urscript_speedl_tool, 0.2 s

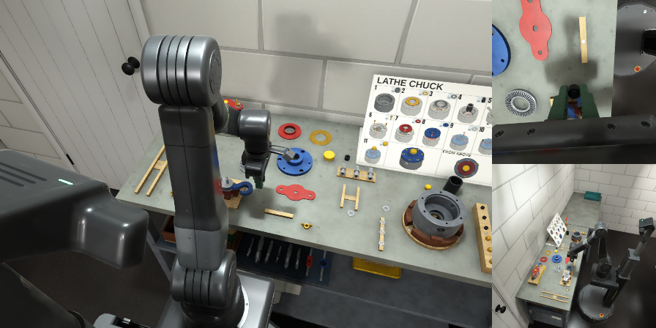R -11 804 646, 1 100 0, -29 0 -96, 17. Base. Camera 921, -5 75 67, 100 7 0

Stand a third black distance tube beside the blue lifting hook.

speedl(in_tool([-0.232, -0.024, -0.016, 0.00, 0.00, 0.00]), a=5)
rq_move(233)
set_base([0.000, 0.000, 0.00])
